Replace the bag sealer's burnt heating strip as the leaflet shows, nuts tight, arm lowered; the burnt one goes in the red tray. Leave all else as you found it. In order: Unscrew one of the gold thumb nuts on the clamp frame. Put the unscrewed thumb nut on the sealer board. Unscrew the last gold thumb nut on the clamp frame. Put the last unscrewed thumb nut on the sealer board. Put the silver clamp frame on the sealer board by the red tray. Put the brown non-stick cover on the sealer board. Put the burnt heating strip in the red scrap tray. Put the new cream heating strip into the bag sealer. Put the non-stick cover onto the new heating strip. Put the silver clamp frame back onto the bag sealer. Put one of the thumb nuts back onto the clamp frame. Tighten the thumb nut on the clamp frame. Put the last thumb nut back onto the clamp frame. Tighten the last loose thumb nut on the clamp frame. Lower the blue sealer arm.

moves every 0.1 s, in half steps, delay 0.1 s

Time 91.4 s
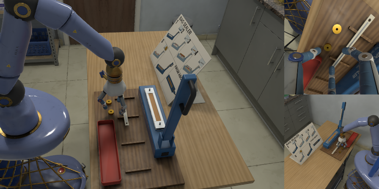C543 R485687436500600500598500519065t500460647i534520647m464521647e423574418

R593450493
R597458494
R602468493
R600482494
R595492494
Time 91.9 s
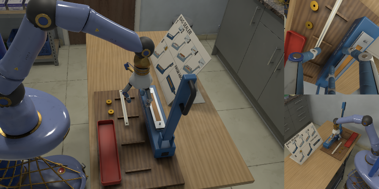C543 R511675434499600500598501518064t500460647i534520647m465520647e437582418

R571496496
R545498496
R521500498
hold
R501500501
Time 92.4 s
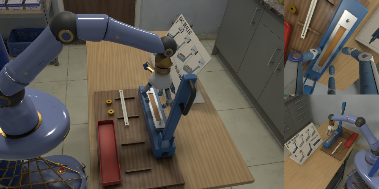C543 R527673433499600500598500518064t500460647i534520647m465520647e449592419

hold
R500500500
hold
hold
R500510500
R497520500499500499500
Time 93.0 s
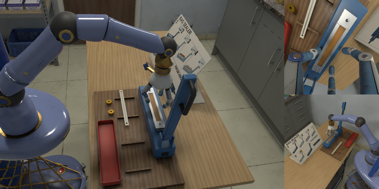C543 R527673433500600500598500518064t500460647i534520647m465520647e449592419

R497526500
R499526501
R500524500
R500518500
R500514500
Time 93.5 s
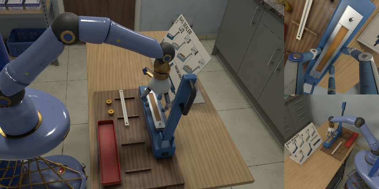C543 R527680433500600500598500518064t500460647i534520647m465520647e450593420

R500512500
hold
R499502499
hold
hold
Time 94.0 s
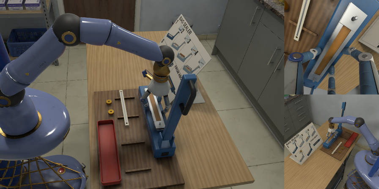C543 R527683433501600500598499518064t500460647i534520647m465520647e451593420

Rt500503500i498498500m503498500
Rt500509500i493496500m508495500
Rt500502500i498499500m502499500
Rt500505498i493496498m506496498
Rt500508498i491494497m509494497
Rt500508498i491494497m509494497
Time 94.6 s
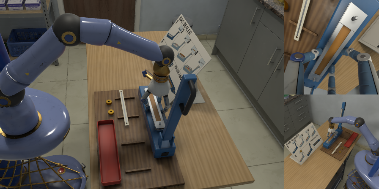C543 R527683433501600500598499518053t500464646i529517646m471518646e451593420

Rt500509498m507494498
Rt500509498i495494499
Ri496494499m504494499
Ri497494499
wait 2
R500496500i497493499m503493499
R500494500
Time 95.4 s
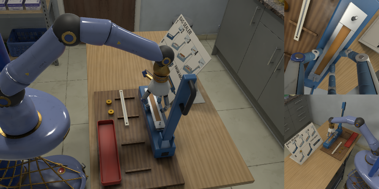C543 R527683433501600500598499518048t500465646i525517646m475517646e451593420

R500490500
R500488500
R500488500
R500488500i498493498m502493498
hold
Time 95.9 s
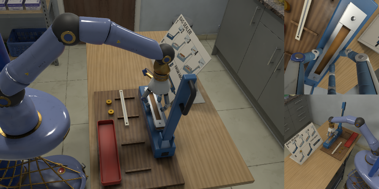C543 R527680433501600500598499518048t500465647i525516646m474516646e450593419

hold
hold
R500494500
R500488500i499493498m501493498
R499484499
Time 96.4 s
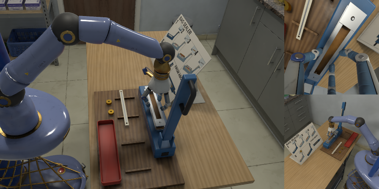C543 R527679433501600500598499518048t500464647i526515646m474516646e450593419

R497484500
R500484500
R500486500
R500488500
R500490500
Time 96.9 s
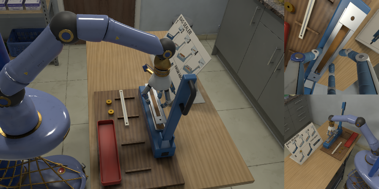C543 R527675433501600500598499518048t500464647i526515645m474515645e449592419

hold
hold
hold
R491496492
R481492479
R464494454
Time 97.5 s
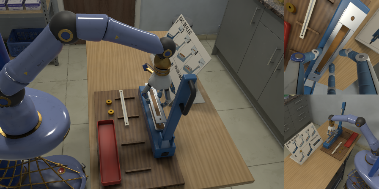C543 R526674433501600500598499518048t500464647i526515645m474515645e448591419

R448502433
R441506420
R442510416
R456522410
R472534406e494496475
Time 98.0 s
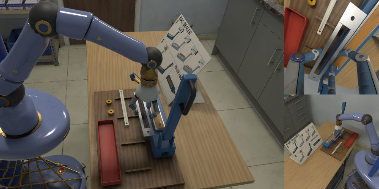C543 R513675415501600500598499519048t500464647i526515645m474515645e437582412

R484542404
R490544407
R491542414
R493540427
R496534452
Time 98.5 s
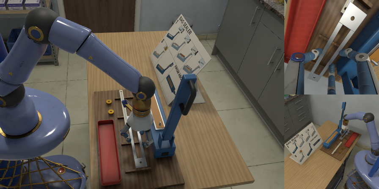C543 R509687390501600500598499519048t500464647i526515645m474515645e439583403

R498528476
R497524492500500500500
R497524497
R500522500
R501518501
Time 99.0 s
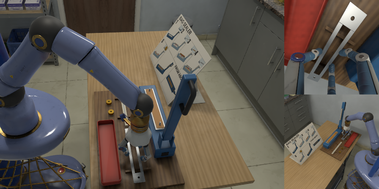C543 R508695383500600500598500519048t500464647i526515645m474515645e443586399

R500510500
hold
hold
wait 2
R500500500t500508498i499496500m501496500
Rt500503499i500498500m500498500
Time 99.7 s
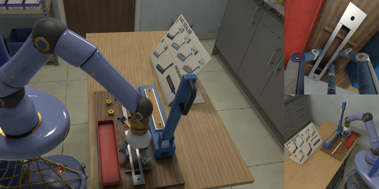C543 R508698383500600500598500519048t500464647i526515645m474515645e444587399

R500498500t500499500i501500500m499500500
Rt500499500i501500500m499500500
Rt500499500i502501500m498501500
Rt500498500i502501500m498501500
Rt500495500i507504500m493504500
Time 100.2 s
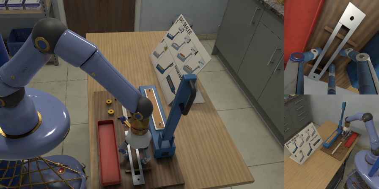C543 R508698383500600500598500519053t500461647i527516646m472516646e444588399

Rt500494499i508504500m492504500
Rt500498500i507504501
hold
Rt500501500m498501501
hold
R500496500i501500500
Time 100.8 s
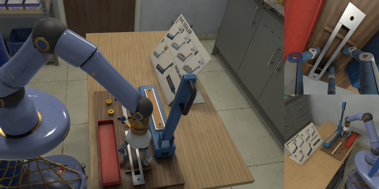C543 R508698383500600500598500519068t500457647i536521647m464521646e444587399

R500486500
R500474500
R500458500
R500446500
R500448500
